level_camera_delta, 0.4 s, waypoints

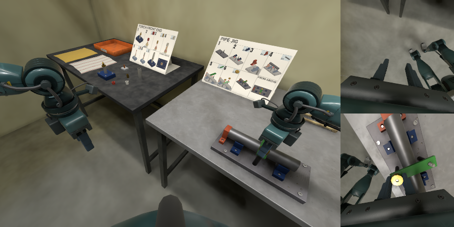R 308 408 283, 0 100 -1, 78 0 62, 29. L -254 350 273, 0 100 0, 76 0 -65, 46. Base. Head 0 41. Camera 1334, 0 66 75, 100 0 0

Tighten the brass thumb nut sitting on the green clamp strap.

R499499501501603499471 L500500500 B500500500
